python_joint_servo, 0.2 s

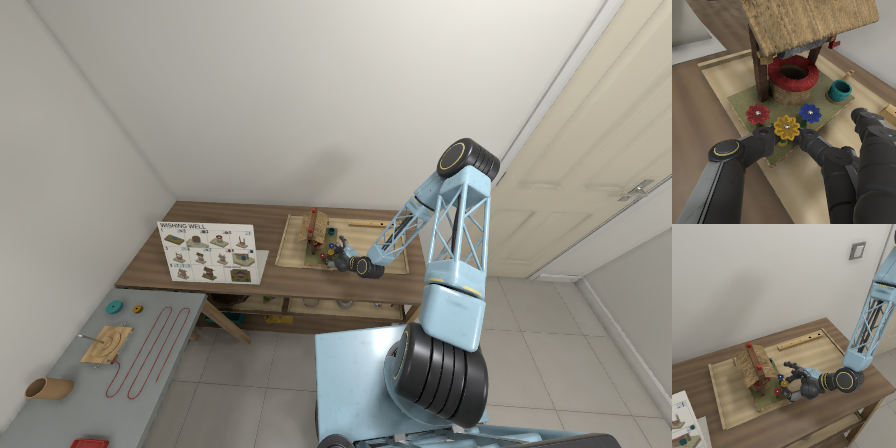R joints 29 69 29 136 -22 -54 41, 599 156 74, 64 48 -60, 64 -76 7, 0, tips 0 -12 175, 30 96 176, 0 11 178, -30 95 177. Torso joints 652. Camera 17 195 999, 64 -7 -76, -10 -99 0
arm.servo_j([0.503, 1.210, 0.515, 2.373, -0.383, -0.936, 0.716])
arm.gripper.move(0.000)
arm.move_thumb(0.000, -0.012, 0.175)
arm.move_index(0.030, 0.096, 0.176)
arm.move_middle(0.000, 0.011, 0.178)
arm.move_ring(-0.030, 0.095, 0.177)
torso.move(0.652)

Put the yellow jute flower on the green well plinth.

arm.servo_j([0.502, 1.223, 0.510, 2.365, -0.388, -0.939, 0.713])
arm.move_thumb(0.000, -0.003, 0.172)
arm.move_middle(0.000, -0.003, 0.171)
arm.move_ring(-0.030, 0.096, 0.176)
